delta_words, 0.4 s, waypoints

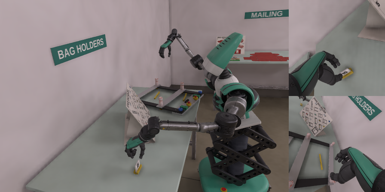R 166 398 1829, 0 100 -1, -87 -1 -49, 45, tips 15 17 124, 21 76 125, 4 76 125, -13 77 122, -28 79 109. L -89 661 815, 0 100 0, 94 0 -34, 26, tips 15 -26 125, 24 -67 125, 7 -67 126, -10 -40 66, -21 -39 60. Base. Camera 753, -3 39 92, 100 8 0

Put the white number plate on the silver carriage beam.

R right 0 L down 7 tipaway 0 close 1t500500500i500500500m500501500r500500500l500500500 B500500500
